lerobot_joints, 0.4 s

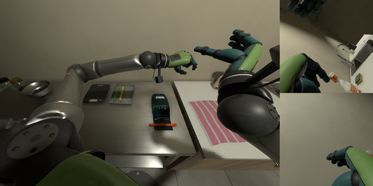R joints 71 19 -58 131 -11 -85 140, 496 44 471, 61 78 10, 74 -61 27, 96, tips 15 -12 123, 21 106 124, 4 106 125, -13 107 122, -28 104 102. L joints 79 57 -70 116 59 -23 13, 590 96 313, 63 -38 -67, -31 67 -68, 14, tips 15 -26 125, 16 -67 126, 6 -44 74, -10 -40 66, -22 -39 59. Camera 116 49 555, 58 43 -70, 59 -80 0
{"right_j1.pos": 70.6, "right_j2.pos": 18.7, "right_j3.pos": -58.0, "right_j4.pos": 131.2, "right_j5.pos": -11.1, "right_j6.pos": -85.0, "right_j7.pos": 139.6, "right_grip.pos": 100, "right_thumb_x.pos": 14.9, "right_thumb_y.pos": -12.0, "right_thumb_z.pos": 123.1, "right_index_x.pos": 21.1, "right_index_y.pos": 105.6, "right_index_z.pos": 124.2, "right_middle_x.pos": 3.9, "right_middle_y.pos": 106.3, "right_middle_z.pos": 125.3, "right_ring_x.pos": -12.6, "right_ring_y.pos": 106.7, "right_ring_z.pos": 121.6, "right_little_x.pos": -28.1, "right_little_y.pos": 104.3, "right_little_z.pos": 102.2, "left_j1.pos": 79.2, "left_j2.pos": 57.5, "left_j3.pos": -70.1, "left_j4.pos": 115.5, "left_j5.pos": 58.5, "left_j6.pos": -22.6, "left_j7.pos": 12.6, "left_grip.pos": 15, "left_thumb_x.pos": 15.1, "left_thumb_y.pos": -26.0, "left_thumb_z.pos": 124.8, "left_index_x.pos": 15.5, "left_index_y.pos": -67.2, "left_index_z.pos": 125.6, "left_middle_x.pos": 6.1, "left_middle_y.pos": -43.6, "left_middle_z.pos": 74.0, "left_ring_x.pos": -10.0, "left_ring_y.pos": -40.3, "left_ring_z.pos": 66.1, "left_little_x.pos": -21.6, "left_little_y.pos": -39.5, "left_little_z.pos": 59.2}

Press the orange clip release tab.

{"right_j1.pos": 70.6, "right_j2.pos": 18.7, "right_j3.pos": -57.9, "right_j4.pos": 131.2, "right_j5.pos": -11.1, "right_j6.pos": -85.0, "right_j7.pos": 139.6, "right_grip.pos": 100, "right_thumb_x.pos": 14.9, "right_thumb_y.pos": -12.0, "right_thumb_z.pos": 123.1, "right_index_x.pos": 21.1, "right_index_y.pos": 105.6, "right_index_z.pos": 124.2, "right_middle_x.pos": 3.9, "right_middle_y.pos": 106.3, "right_middle_z.pos": 125.3, "right_ring_x.pos": -12.6, "right_ring_y.pos": 106.7, "right_ring_z.pos": 121.6, "right_little_x.pos": -28.1, "right_little_y.pos": 104.3, "right_little_z.pos": 102.2, "left_j1.pos": 87.3, "left_j2.pos": 53.5, "left_j3.pos": -86.7, "left_j4.pos": 112.6, "left_j5.pos": 80.5, "left_j6.pos": -23.7, "left_j7.pos": -28.0, "left_grip.pos": 15, "left_thumb_x.pos": 15.5, "left_thumb_y.pos": -25.8, "left_thumb_z.pos": 125.0, "left_index_x.pos": 15.3, "left_index_y.pos": -67.6, "left_index_z.pos": 125.6, "left_middle_x.pos": 6.0, "left_middle_y.pos": -44.2, "left_middle_z.pos": 73.8, "left_ring_x.pos": -10.1, "left_ring_y.pos": -40.4, "left_ring_z.pos": 66.3, "left_little_x.pos": -21.4, "left_little_y.pos": -39.6, "left_little_z.pos": 59.1}
